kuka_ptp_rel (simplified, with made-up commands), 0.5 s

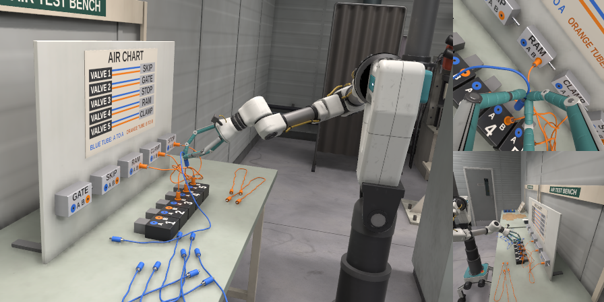R joints 12 75 -39 127 15 -44 138, 597 -342 193, 79 9 -61, 28 -94 22, 2, tips 0 -11 199, 1 2 200, -7 5 198. Torso joints 485. Base. Camera 153 1034 607, 21 -94 -26, -97 -23 7

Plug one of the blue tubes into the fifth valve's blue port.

PTP_REL {A1 -20.14, A2 -14.77, A3 20.62, A4 -10.78, A5 -15.26, A6 9.85, A7 10.77}
GRIP(0.0)
